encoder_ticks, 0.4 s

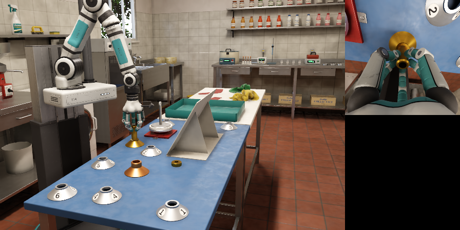R joints -33 22 141 0 17 144, 335 180 91, 0 0 -100, -36 -93 0, 25, tips 0 -20 147, 19 -6 147, 12 17 147, -12 16 147, -19 -6 147. Torso joints 738. Base. Camera 1561 -839 543, -66 71 -24, 73 68 -2
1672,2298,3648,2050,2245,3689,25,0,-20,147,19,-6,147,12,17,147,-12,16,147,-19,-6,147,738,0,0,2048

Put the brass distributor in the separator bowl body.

1669,2214,3670,2054,2284,3683,9,0,-6,140,1,0,136,1,2,136,0,1,135,-1,0,137,738,0,0,2048
